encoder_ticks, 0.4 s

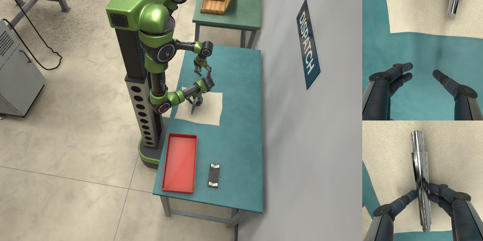R joints -46 -10 96 29 -113 51, 229 1 874, 1 -1 -100, 100 0 1, 22, tips 0 -19 145, 12 20 146, -12 20 146. L joints -1 -32 124 0 -113 1, 262 219 937, 31 0 -95, -95 0 -31, 40, tips 0 29 146, 12 -28 147, -12 -28 147. Torso joints 795. Base. Camera 321 -957 2192, -10 52 -85, 98 20 0
1525,1934,3138,2380,767,2627,22,0,-19,145,12,20,146,-12,20,146,2037,1685,3456,2050,758,2060,40,0,29,146,12,-28,147,-12,-28,147,795,0,0,2048

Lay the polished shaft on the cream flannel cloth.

1528,1936,3133,2385,768,2622,7,0,2,135,12,1,139,-12,1,139,2038,1685,3455,2050,759,2059,40,0,29,146,12,-28,147,-12,-28,147,795,0,0,2048
